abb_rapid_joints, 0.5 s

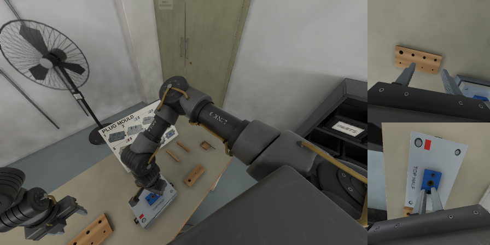R joints 93 -8 -124 112 -57 -9 -108, 353 -7 104, 0 0 -100, 71 70 0, 14. L joints 96 45 -122 130 -65 -14 10, 380 300 148, 0 0 -100, 34 -94 0, 65. Torso joints 833. Base. Camera 124 -37 733, 65 -33 -69, -45 -89 0
T_ROB_R: MoveAbsJ [92.6,-8.3,-123.5,111.5,-57.3,-9.1,-108.1], vmax, fine, tool0;
T_ROB_R: g_MoveTo 13.7;
T_ROB_L: MoveAbsJ [96.4,45.0,-122.3,129.9,-65.3,-13.8,10.5], vmax, fine, tool0;
T_ROB_L: g_MoveTo 65.3;
Set_torso [832.7];
Set_base [0.0,0.0,0.0];

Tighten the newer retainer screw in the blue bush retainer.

T_ROB_R: MoveAbsJ [92.8,-8.5,-123.9,111.5,-56.9,-9.2,-139.9], vmax, fine, tool0;
T_ROB_R: g_MoveTo 0.0;
T_ROB_L: MoveAbsJ [96.2,45.0,-122.0,129.9,-65.6,-13.8,10.6], vmax, fine, tool0;
